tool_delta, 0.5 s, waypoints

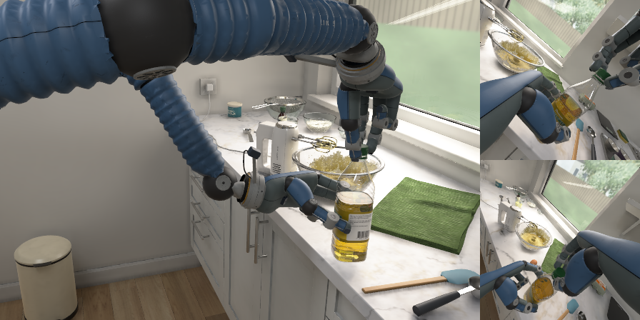R 271 301 959, 8 99 11, 58 -13 81, 25, tips 25 49 197, 42 100 200, 10 100 199, -19 66 94. L 266 476 968, 80 34 -49, -52 0 -86, 78, tips 26 -23 198, 42 -126 200, 11 -128 200, -19 -69 90. Camera 580, 1 33 94, 100 -2 0

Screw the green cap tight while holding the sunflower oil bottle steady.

R501498501499491561486t504521494i498488496m500491496r500502497 L500500500501500499485t500480498i499510499m500509498r500500501
